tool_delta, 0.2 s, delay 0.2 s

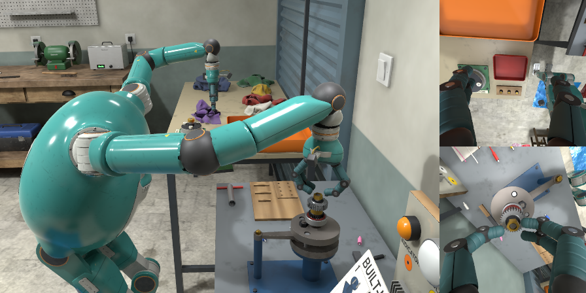R 225 468 819, -2 100 1, -86 -2 50, 24, tips 0 -21 129, 12 20 131, -12 20 131. L -38 473 1639, 1 100 0, 1 0 -100, 126, tips 0 75 145, 12 -74 147, -12 -74 147. Base. Camera 726, -1 38 92, 100 2 0

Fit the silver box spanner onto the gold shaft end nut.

R500500493500500500501t500500500i500500500m500500500 L500500500 B500500500
